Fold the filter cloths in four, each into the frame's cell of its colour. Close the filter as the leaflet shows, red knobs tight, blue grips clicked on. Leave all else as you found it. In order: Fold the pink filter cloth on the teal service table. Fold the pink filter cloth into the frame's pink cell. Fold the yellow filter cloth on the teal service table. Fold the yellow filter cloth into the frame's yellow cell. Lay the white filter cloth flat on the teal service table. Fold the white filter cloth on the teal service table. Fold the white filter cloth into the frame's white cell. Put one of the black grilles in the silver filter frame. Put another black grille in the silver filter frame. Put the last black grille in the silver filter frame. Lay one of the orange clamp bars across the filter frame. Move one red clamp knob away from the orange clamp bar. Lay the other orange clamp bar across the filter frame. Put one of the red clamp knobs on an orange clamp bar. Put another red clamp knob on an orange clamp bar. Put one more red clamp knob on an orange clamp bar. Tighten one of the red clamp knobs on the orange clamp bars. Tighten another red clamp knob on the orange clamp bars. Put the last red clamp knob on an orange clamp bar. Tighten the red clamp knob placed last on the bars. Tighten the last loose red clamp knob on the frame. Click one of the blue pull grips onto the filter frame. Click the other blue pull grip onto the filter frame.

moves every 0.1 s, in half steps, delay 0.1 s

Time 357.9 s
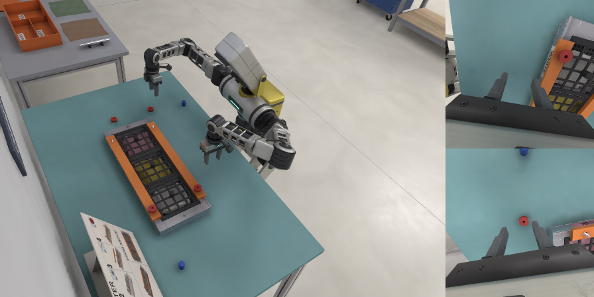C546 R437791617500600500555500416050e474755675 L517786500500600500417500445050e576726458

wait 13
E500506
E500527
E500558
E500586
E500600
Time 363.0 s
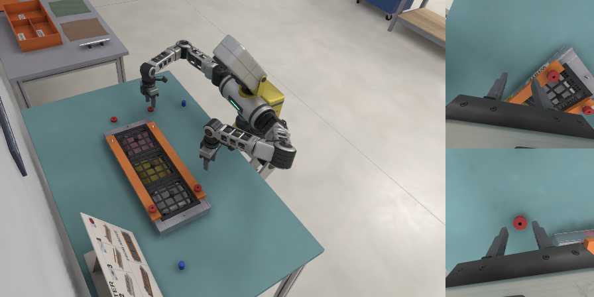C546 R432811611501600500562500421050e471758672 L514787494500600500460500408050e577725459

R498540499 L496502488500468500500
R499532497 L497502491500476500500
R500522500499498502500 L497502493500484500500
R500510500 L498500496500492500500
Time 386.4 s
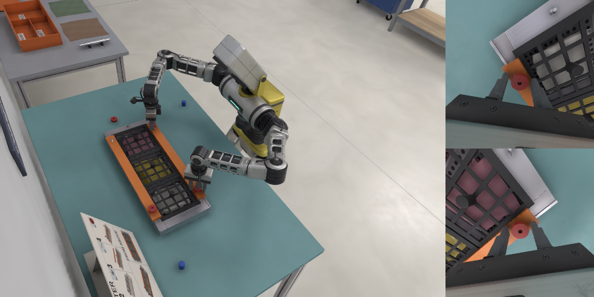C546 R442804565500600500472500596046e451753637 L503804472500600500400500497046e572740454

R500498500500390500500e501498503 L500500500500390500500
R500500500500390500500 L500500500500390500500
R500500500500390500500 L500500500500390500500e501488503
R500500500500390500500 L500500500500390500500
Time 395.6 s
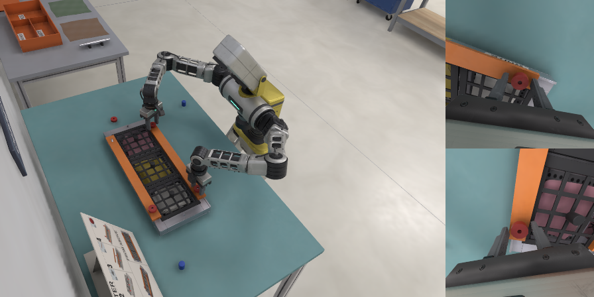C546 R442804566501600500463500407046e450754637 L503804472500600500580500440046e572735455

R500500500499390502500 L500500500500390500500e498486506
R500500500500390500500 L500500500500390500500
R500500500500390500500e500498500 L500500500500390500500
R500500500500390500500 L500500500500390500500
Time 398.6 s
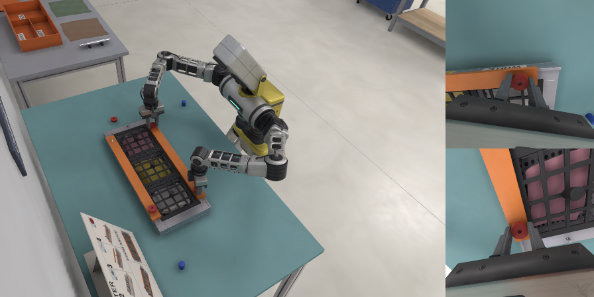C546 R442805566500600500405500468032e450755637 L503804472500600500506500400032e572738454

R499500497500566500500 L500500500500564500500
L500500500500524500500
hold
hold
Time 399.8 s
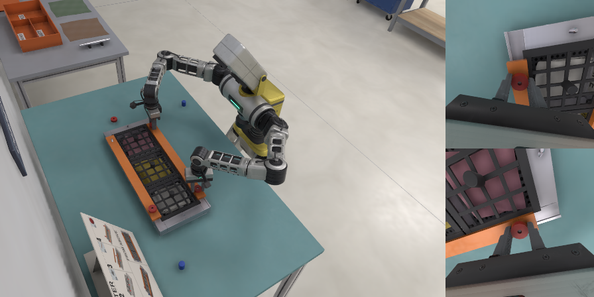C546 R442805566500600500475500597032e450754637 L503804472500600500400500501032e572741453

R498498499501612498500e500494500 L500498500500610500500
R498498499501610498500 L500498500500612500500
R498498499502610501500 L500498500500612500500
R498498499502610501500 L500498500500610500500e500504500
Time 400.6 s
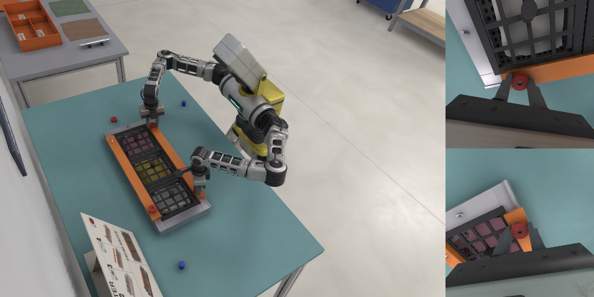C546 R442805566500600500597500524032e450754637 L503805472500600500502500600032e572743453

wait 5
R500496500 L500496500
hold
hold
R500496500500500500514 L500496500500500500514
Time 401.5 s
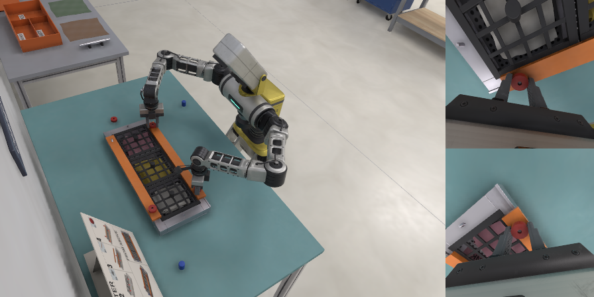C546 R442805566500600500598500520032e450754637 L503805472500600500507500600032e573743453

hold
hold
hold
R500502500501476498500 L500502500500474500500
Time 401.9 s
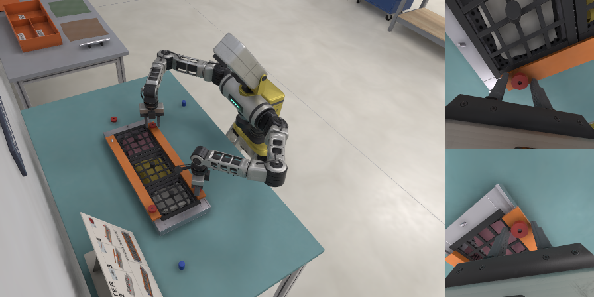C546 R442804565500600500598500519046e450753637 L503804472500600500507500600046e573743453

R500500500501432498500 L500500500500432500500
R500500500500402500500 L500500500500402500500
R500500500500392500500e501498503 L500500500500392500500e498490503
R500502500500390500500 L500500500500390500500
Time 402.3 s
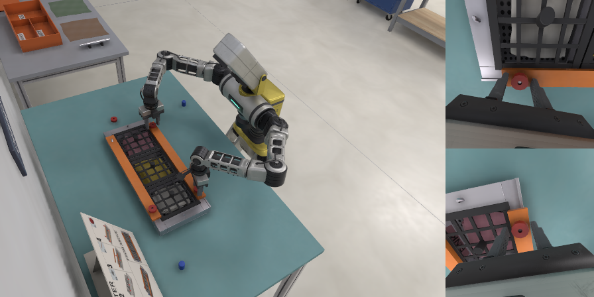C546 R442804566500600500568500574046e450754637 L503804472500600500446500584046e572742453

R500500500500390500500 L500500500500390500500
R500500500500390500500 L500500500500390500500
R500500500500390500500e502498501 L500500500500390500500e499492502
R500500500500390500500 L500500500502390501500
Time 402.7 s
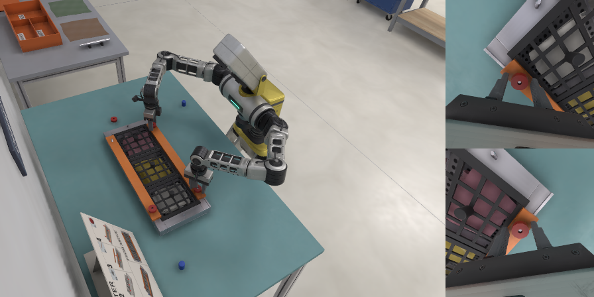C546 R442804565500600500492500600046e450754637 L503804472500600500402500518046e572741453

R500500500500390500500 L499500502502390501500
R500500500500390500500 L502500501500390500500e498488503
R499500502500390500500 L500500500500390500500
R499500502500390500500e500498500 L500500500500390500500
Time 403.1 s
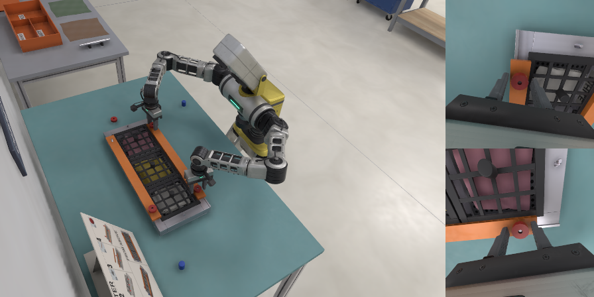C546 R442804566500600500421500562046e450755637 L503804473500600500420500440046e572739454

R500500500501390498500 L500500500500390500500
R501500498500390500500 L500500500500390500500
R500500500500390500500 L500502500500390500500
R500500500500390500500e501498503 L500500500500390500500
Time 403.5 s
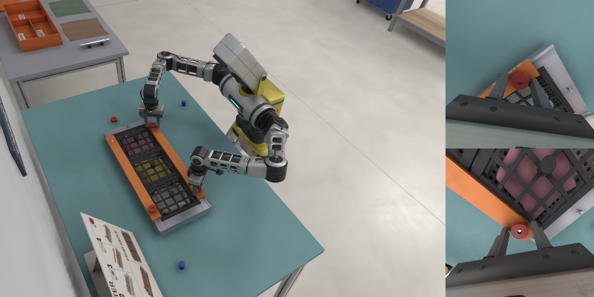C546 R442804566500600500401500484046e450755637 L503804473500600500489500401046e572738454

R500500500500390500500 L500500500500390500500
R500500500500390500500 L500500500500390500500e498484506
R500500500500390500500e500502500 L500498500500390500500
R500498500500390500500 L500498500500390500500
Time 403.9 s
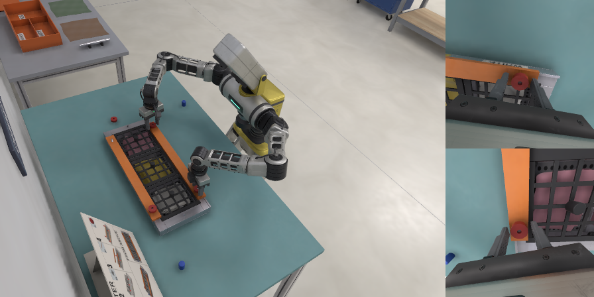C546 R442804566500600500444500417046e450755637 L503804472500600500566500425046e572735455

R500498500500390500500 L500500500500390500500
R500500500500390500500e500500500 L500500500500390500500
R500502500500390500500 L500500500500390500500
R500500500500390500500 L500500500500390500500
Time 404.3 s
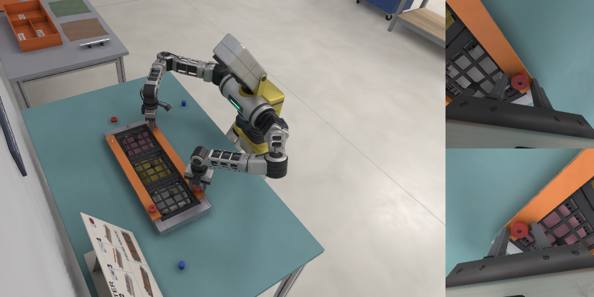C546 R442804566500600500523500403046e450755637 L503804472499600500600501497046e572734455

R500500500500390500500e501498503 L500500500500390500500
R500500500498390499500 L500500500500390500500
R500500500498390499500 L500500500500390500500e496484507
R500500500500414500500 L500500500501414498500
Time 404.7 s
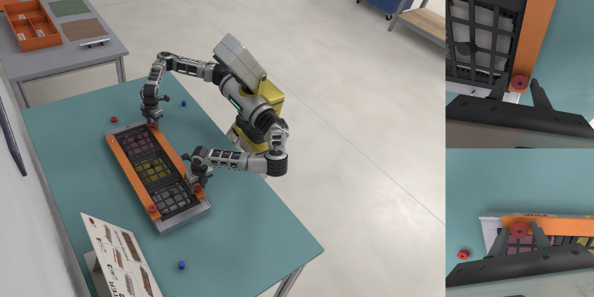C546 R442804565500600500587500451046e450756637 L503804472500600500570500571046e571731456

R500500500500458500500 L500498500500458500500
hold
hold
hold
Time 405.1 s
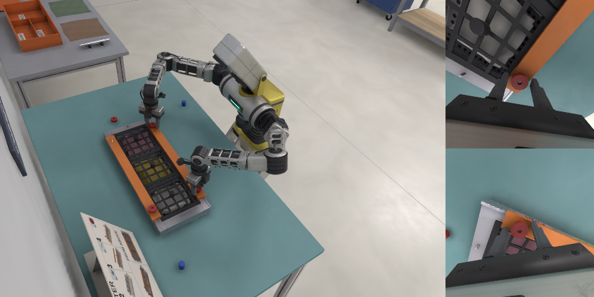C546 R442804565500600500595500468046e450756637 L503804472500600500556500583046e571731456

R500500500500500500474 L500500500500500500474
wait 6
L500502500
R500502500
hold
hold
R500502500500540500500 L500504500500540500500
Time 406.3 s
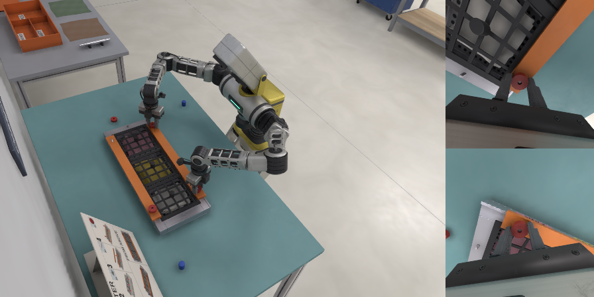C546 R442804565500600500595500468032e450756637 L503804472500600500556500583032e571731456

R500502500500580500500e500496500 L500504500500580500500e502510497
R500502500502596501500 L500502500500596500500
R500502500502598501500 L500502500500598500500
R500502500502596501500 L500502500500600500500
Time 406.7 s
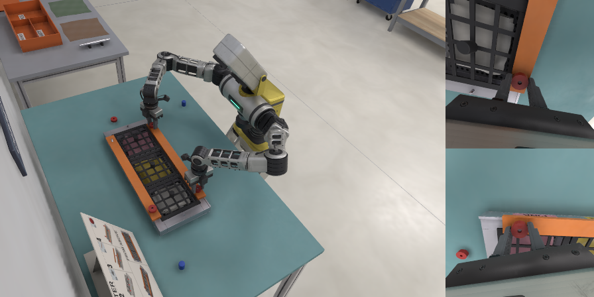C546 R442804566500600500563500422032e450756637 L503804472500600500591500541032e572733456

R500502500502596501500e500496500 L500502500500598500500e498504499
R500502500502598501500 L500502500500596500500
R500502500500590500500 L500502500500590500500
R501502498500556500500 L500502500500558500500
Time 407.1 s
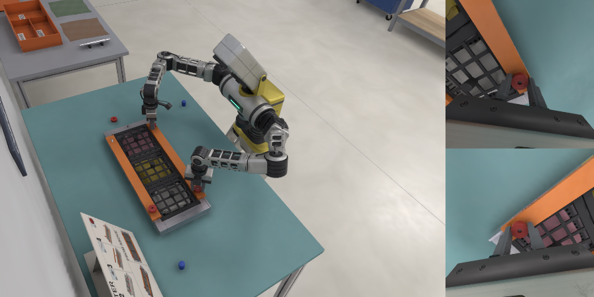C546 R442804566500600499496499400032e450755637 L503804472500600500596500471032e572735455

hold
R501502498500504500500
hold
hold
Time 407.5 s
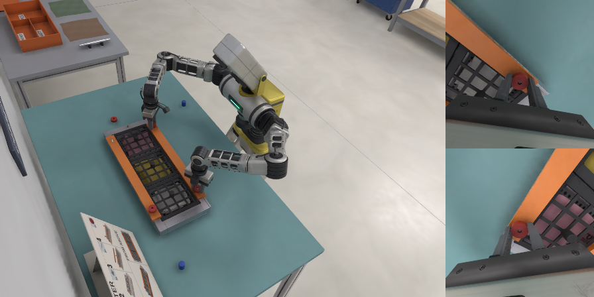C546 R442804566500600500479500402032e450755637 L503804472500600500589500455032e572735455

R501502498500538500500 L500502500500540500500
R501502498500578500500e499496497 L500502500500580500500e501504498
R501502498500594500500 L500502500500596500500
R501502498500596500500 L500502500498596499500
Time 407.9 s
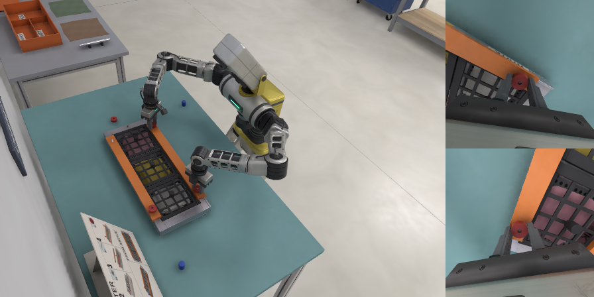C546 R442804566500600500445500417032e450755637 L503804472500600500566500425032e572736455

R501502498500598500500 L500502500498596499500
R501502498500598500500e499496497 L500502500500598500500e498506499
R501502498500598500500 L500502500500598500500
R499502497500592500500 L500502500500592500500
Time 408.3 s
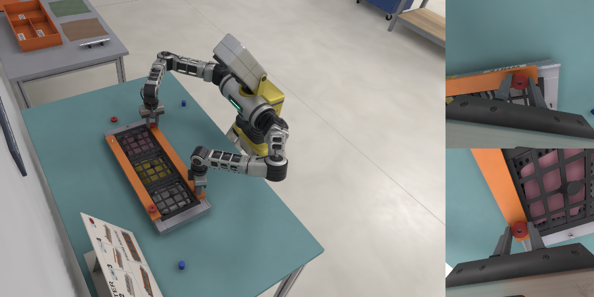C546 R442804566500600500404500473032e450755637 L503804472500600500501500400032e572738454

R499502497500560500500 L500502500500560500500
hold
hold
L497502501500504500500
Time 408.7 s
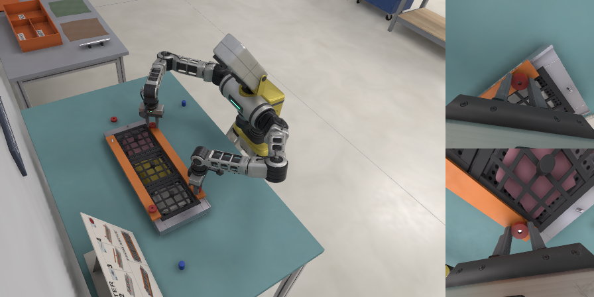C546 R442804565500600500400500507033e450755637 L503804472500600500467500405032e572739454

hold
R500502500500506500500 L497502501500506500500
R500502500500518500500 L497502501500518500500
R500502500500530500500 L499502502500530500500
R500500500500536500500 L499502502500536500500
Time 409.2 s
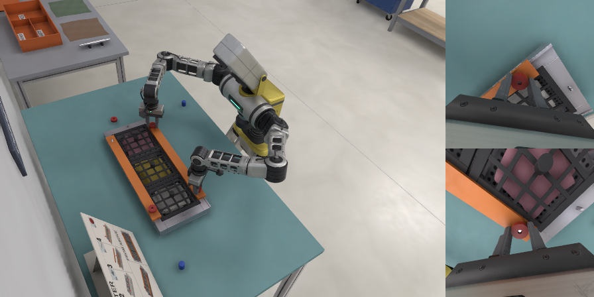C546 R442804565500600500401500515033e450755637 L503804472500600500460500408033e572739454

R500500500500534500500 L500502500500534500500
R500500500500522500500 L500502500500522500500
L500502500500510500500
hold
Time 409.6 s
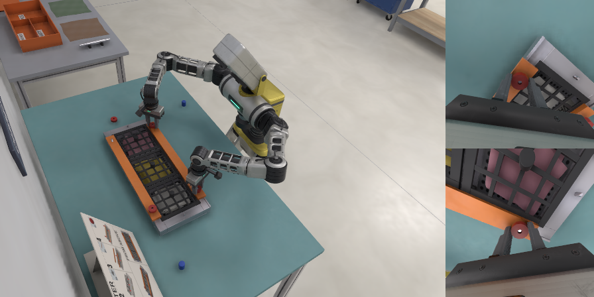C546 R442804566500600500406500533032e450755637 L503804473500600500444500417033e572739454

hold
R500500500500502500518 L500502500500502500517
hold
L500500500
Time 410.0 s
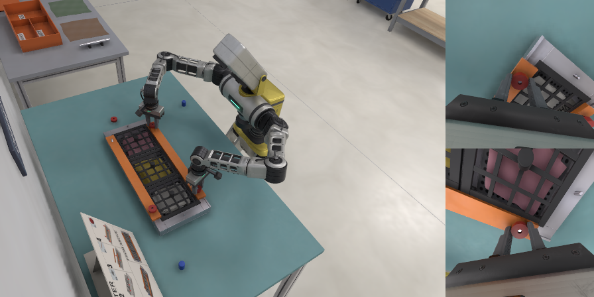C546 R442804566500600500406500534048e450755637 L503804473500600500443500418050e572740454

hold
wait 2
Re500494500
R500492500 L500492500
R500476500e500472500 L500478500e502474501
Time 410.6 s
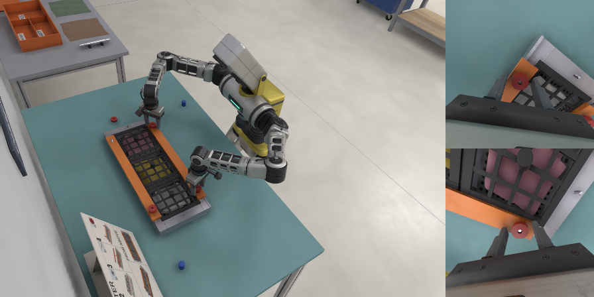C546 R442804566500600500406500534050e450754637 L503804473500600500442500418050e572739454

R500460500e500458500 L500460500e502460501
R500450500e500452500 L500448500e502452501
R500450500e500456500 L500450500e502456501
R500460500e500462500 L500460500e502462501
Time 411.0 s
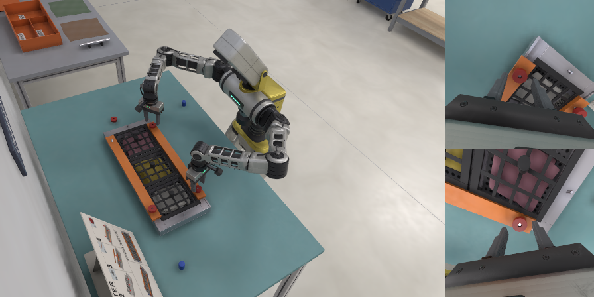C546 R442795566500600500406500534050e450745637 L503795473500600500442500418050e572729454

R500468500e500468500 L500468500e501468498
R500466500e500464500 L500464500e501464498
R500458500e500458500 L500458500e500458500
R500460500e500460500 L500462500e500458500
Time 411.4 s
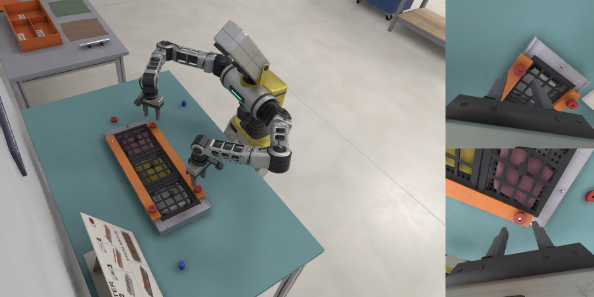C546 R442787566500600500406500534050e450737637 L503786472500600500443500418050e572721454

R500472500e500464500 L500472500e498462499
Re500480500
hold
hold
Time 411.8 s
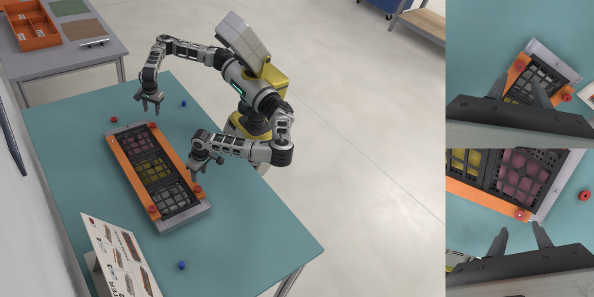C546 R442782566500600500406500534050e450732637 L503782473500600500443500418050e572717454

hold
hold
hold
hold
R500500500 L500500500
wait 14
R483500508500492500500 L503500495500492500500
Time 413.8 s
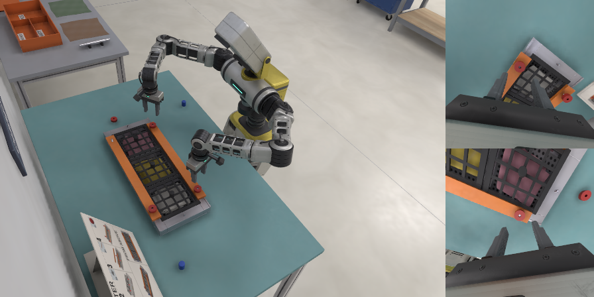C546 R442782566500600500406500534050e450732637 L503782473500600500443500418050e572717454

R464502515500482500500 L508500491500482500500
R448504521500472500500 L512500486500472500500
R441504524500466500500 L513500484500468500500
R439506525500466500500 L514500483500466500500
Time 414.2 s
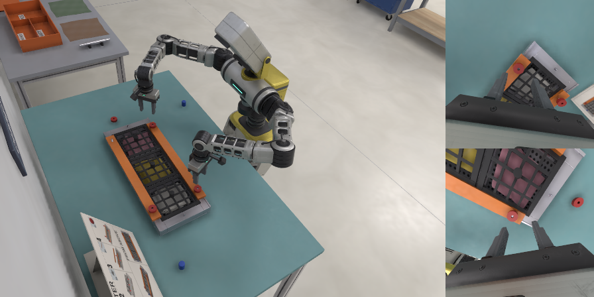C546 R433783569500600500402500519050e451733639 L505782470500600500456500410050e575717453

R439508525500466500500 L514500483500464500500
R440510523500466500500 L515500481500464500500
R443512522499464502500 L515500481500466500500
R446514520499464502500 L515500481500466500500
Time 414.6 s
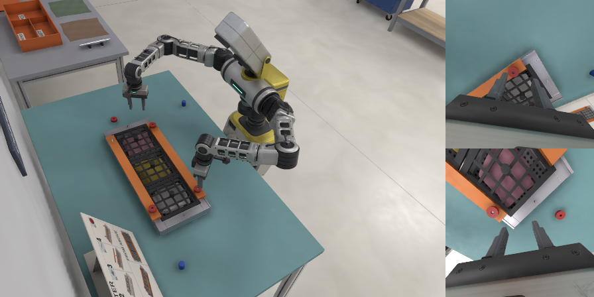C546 R420784574500600500400500494050e451734639 L508782466500600500481500402050e579718453

R449516519500464500500 L515500481500464500500
R452516519502464501500 L515500481500464500500
R453516517501466503500 L515500481500466500500e519496500
R457518515499466502500 L516500479500466500500
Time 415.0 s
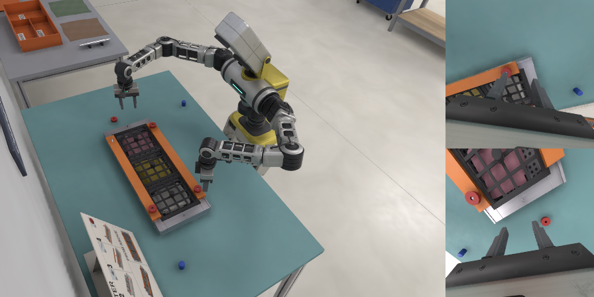C546 R409788579500600500406500467050e450735637 L511782462500600500508500400050e583718453

R460520514500464500500 L516500479500466500500
R461522513500464500500 L516500479500466500500
R462524511500466500500e496502481 L516500479498466499500
R465530510499466502500 L518500480498464499500
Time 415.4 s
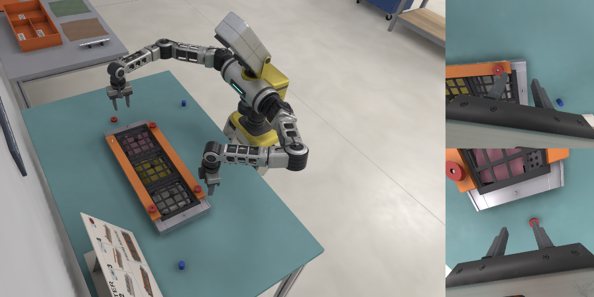C546 R400792581501600500417500444050e450737633 L515782458500600500533500406050e587719452

R467534510501464503500 L518500480500464500500
R469540511502464501500 L517500478500466500500
R470544509500466500500 L517500478500466500500
R471546508499466502500 L517500478500466500500
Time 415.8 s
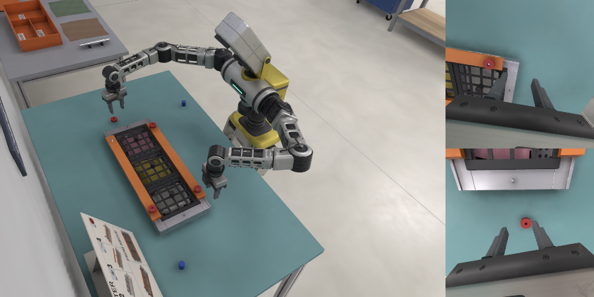C546 R393800584500600500435500424050e449740628 L519782453500600500557500418050e591720453

R474546507499466502500 L517500478500466500500
R481538504500474500500 L514500483500474500500
R489526502500482500500 L509500489500484500500e506496502
R494512501 L503500495500492500500
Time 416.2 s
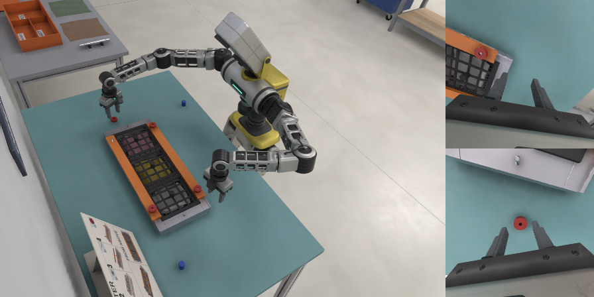C546 R389809585501600500453500412050e449744623 L522782449500600500573500432050e594721453

hold
hold
hold
R500514500
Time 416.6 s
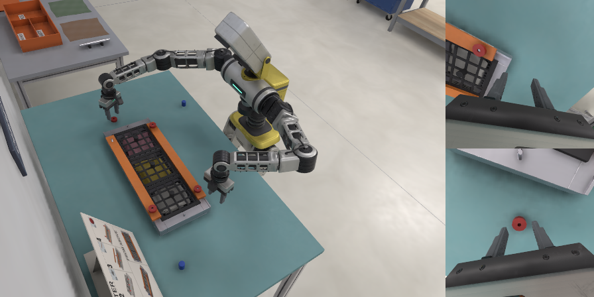C546 R388810585500600500455500411050e449744623 L522782449500600500575500434050e594721453

R501530498
R501538498
R502534501
R502520501
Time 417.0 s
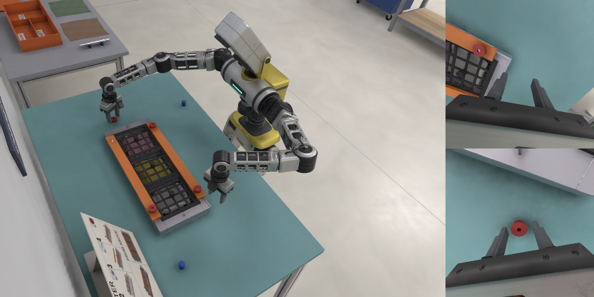C546 R388817585500600500455500411050e449748621 L522782449500600500575500433050e594721453

hold
hold
hold
R498500499500500500470
hold
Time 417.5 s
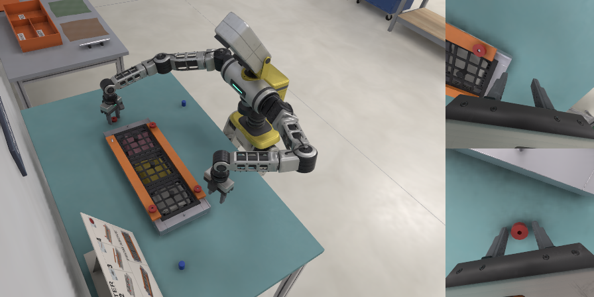C546 R388818585500600500455500411049e449748621 L522782449500600500575500433050e594721453

R500500500
hold
hold
hold
R499484502500496500500
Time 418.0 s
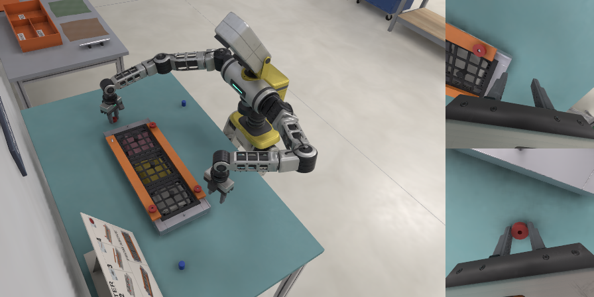C546 R388818585500600500455500411032e449748621 L522782449500600500575500433050e594721453

R498466503500492500500
R496452509500490500500 L502500501
R495448516500486500500
R494450520500482500500e499470521
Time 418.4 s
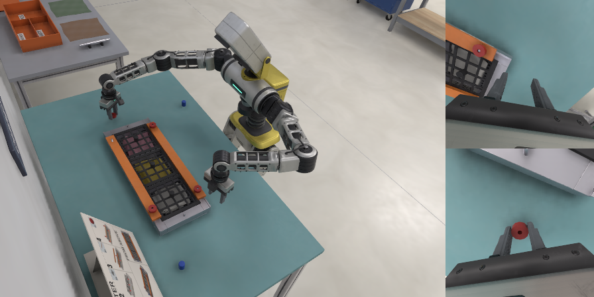C546 R388809587500600500462500408032e449744624 L522782449500600500575500433050e594721453

R494454527500480500500
R494456534500480500500
R496460543500480500500
R498464551500480500500
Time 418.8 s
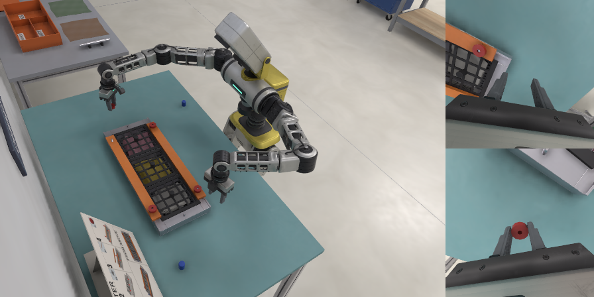C546 R386799594500600500476500403032e449739630 L522782449500600500575500433050e594721453

R499468557500480500500
R498476547500484500500
R501486532501490498500
R500494514
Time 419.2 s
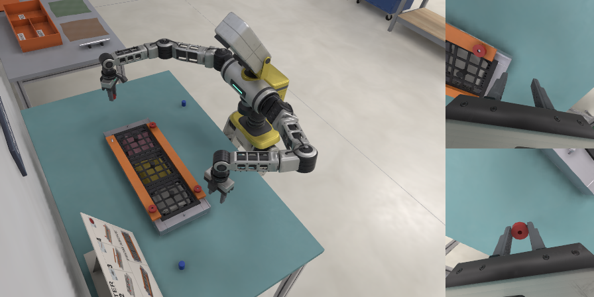C546 R386794604500600500488500401032e450737637 L522782449500600500575500433050e594721453

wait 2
R500500500
B499500500
B490500500
B475500500
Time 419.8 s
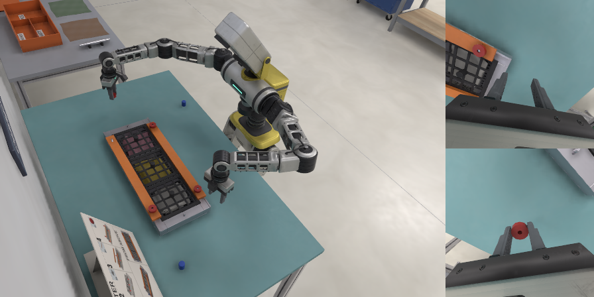C546 R386794605500600500488500401032e452737638 L522782449500600500575500433050e595721454

R503498502499500502500 B461500500
B456500500
B461500500
B475500500
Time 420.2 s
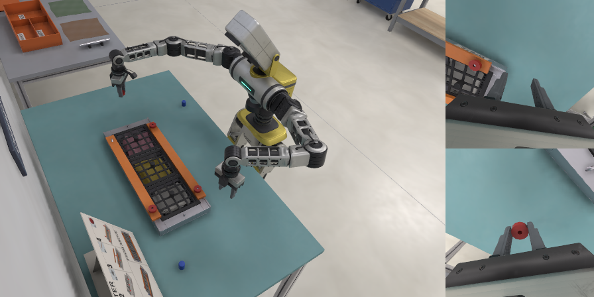C546 R400794614500600500488500401032e466737648 L536782458500600500575500433050e610721463

B491500502
R497502498 B501500509
B503500521
L501500498 B501500535
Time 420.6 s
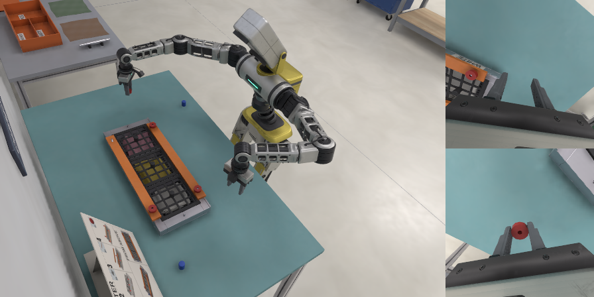C546 R403794613500600500490500401032e466737645 L542782459500600500576500435050e615721465

R502498497 B500500547
L503500500 B499500557
B499500564
R500500500 L503500500 B500500570
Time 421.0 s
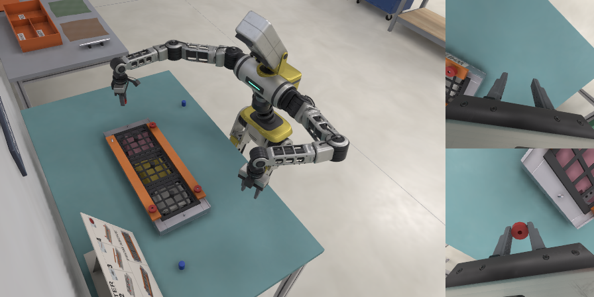C546 R402794585500600500505500400032e459737626 L562782455500600500585500447050e635721473

B500500575
R500500497 B500500577
B500500576
B500500572
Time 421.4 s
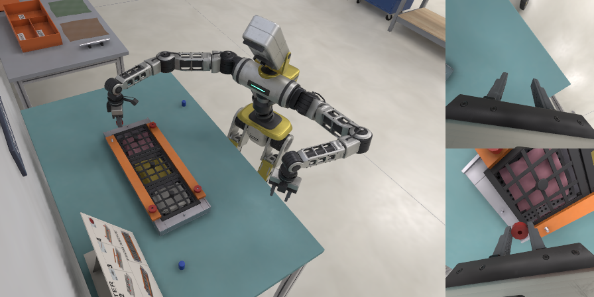C546 R407794545500600500527500404032e454737596 L593782454500600500594500467050e661721488

B500500567
B500500559
R498500501 B500500550
B500500540
